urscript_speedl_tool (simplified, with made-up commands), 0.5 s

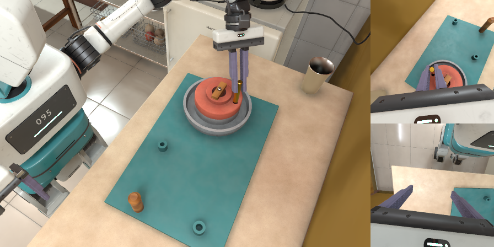R -347 614 156, 0 100 0, 55 0 84, 128. L 156 653 547, 10 86 -50, -98 0 -20, 14. Camera 1837, 0 84 54, 100 0 0

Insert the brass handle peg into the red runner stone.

right: speedl(in_tool([0.000, 0.000, 0.000, 0.00, 0.00, 0.00]), a=5)
right: rq_move(0)
left: speedl(in_tool([-0.021, -0.007, 0.006, 0.00, 0.00, 0.00]), a=5)
left: rq_move(255)
